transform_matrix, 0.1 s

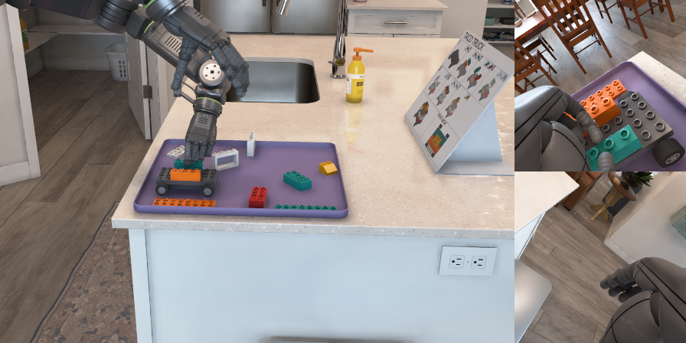R 575 -82 339, 0 0 -100, 100 0 0, 81, tips 13 -10 103, 18 89 104, 3 90 105, -11 90 102, -24 88 86. L 440 289 53, -22 -1 -98, -11 99 1, 6, tips 15 -25 91, 15 -49 91, 6 -38 53, -8 -36 47, -19 -35 42. Base. Camera 779 -954 588, -14 91 -40, 99 15 1
right matrix: 0.000 1.000 -0.002 0.575 1.000 0.000 -0.002 -0.082 -0.002 -0.002 -1.000 0.339; gripper: 0.081; thumb: 0.013 -0.010 0.103; index: 0.018 0.089 0.104; middle: 0.003 0.090 0.105; ring: -0.011 0.090 0.102; little: -0.024 0.088 0.086
left matrix: -0.970 -0.106 -0.217 0.440 -0.106 0.994 -0.012 0.289 0.217 0.011 -0.976 0.053; gripper: 0.006; thumb: 0.015 -0.025 0.091; index: 0.015 -0.049 0.091; middle: 0.006 -0.038 0.053; ring: -0.008 -0.036 0.047; little: -0.019 -0.035 0.042
base: 0.000 0.000 0.000

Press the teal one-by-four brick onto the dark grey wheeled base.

right matrix: 0.000 1.000 -0.002 0.576 1.000 0.000 -0.001 -0.082 -0.001 -0.002 -1.000 0.339
left matrix: -0.970 -0.106 -0.219 0.439 -0.106 0.994 -0.012 0.290 0.219 0.012 -0.976 0.043; gripper: 0.000; thumb: 0.016 -0.041 0.082; index: 0.018 -0.035 0.082; ring: -0.008 -0.035 0.047; little: -0.018 -0.035 0.043
